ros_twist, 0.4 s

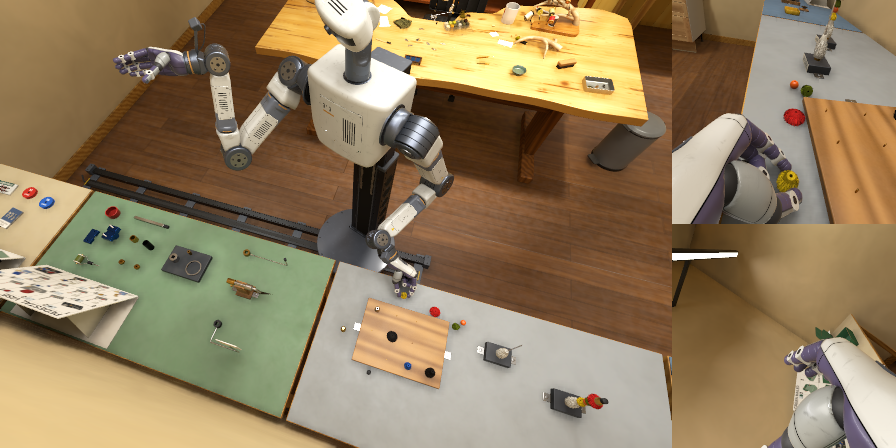R 451 -447 623, 99 3 11, 2 -100 2, 96, tips 15 -12 123, 21 106 124, 4 106 125, -13 107 122, -28 104 102. L 308 419 10, 59 41 -69, 56 -83 0, 8, tips 14 -30 124, 16 -63 125, 7 -44 66, -9 -40 59, -21 -40 53. Base. Camera 736 475 1186, -38 -32 -87, -61 79 -2

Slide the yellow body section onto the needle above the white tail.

right_twist: {linear: {x: 0.000, y: 0.000, z: 0.000}, angular: {x: 0.00, y: 0.00, z: 0.00}}
right_gripper: {position: 0.096}
right_thumb: {thumb_x: 0.000, thumb_y: 0.000, thumb_z: 0.000}
right_index: {index_x: 0.000, index_y: 0.000, index_z: 0.000}
right_middle: {middle_x: 0.000, middle_y: 0.000, middle_z: 0.000}
right_ring: {ring_x: 0.000, ring_y: 0.000, ring_z: 0.000}
right_little: {little_x: 0.000, little_y: 0.000, little_z: 0.000}
left_twist: {linear: {x: -0.005, y: 0.114, z: 0.139}, angular: {x: -0.01, y: 0.00, z: 0.10}}
left_gripper: {position: 0.000}
left_thumb: {thumb_x: 0.001, thumb_y: -0.002, thumb_z: 0.002}
left_index: {index_x: 0.000, index_y: 0.000, index_z: 0.000}
left_middle: {middle_x: 0.000, middle_y: 0.000, middle_z: -0.007}
left_ring: {ring_x: -0.001, ring_y: -0.002, ring_z: -0.004}
left_little: {little_x: 0.000, little_y: 0.000, little_z: -0.003}
cmd_vel: {linear: {x: 0.000, y: 0.000}, angular: {z: 0.000}}
